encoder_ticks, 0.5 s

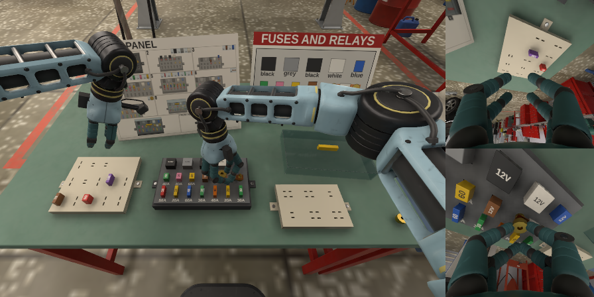R joints 90 8 -100 82 -78 94 -52, 407 -6 70, -25 -18 -95, 57 -82 0, 16, tips 18 -16 129, 19 17 130, -19 5 126, -19 -5 126. L joints 110 44 -114 95 -88 107 -114, 468 314 160, -17 47 -87, -94 -35 0, 25, tips 19 20 131, 19 -21 131, -19 -21 131, -19 20 131. Torso joints 700. Base. Head 0 52. Camera 130 1 544, 62 0 -78, 0 -100 0
3069,2141,913,2976,1159,3120,1457,16,18,-16,129,19,17,130,-19,5,126,-19,-5,126,3304,2549,748,3127,1046,3262,750,25,19,20,131,19,-21,131,-19,-21,131,-19,20,131,700,0,0,2048,2048,2634

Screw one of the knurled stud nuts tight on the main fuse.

3063,2277,924,3088,1212,2909,2210,1,18,10,116,19,-23,104,-19,-21,108,-19,21,107,3305,2548,748,3124,1047,3264,748,25,19,20,131,19,-20,131,-19,-21,131,-19,20,131,699,0,0,2048,2047,2634
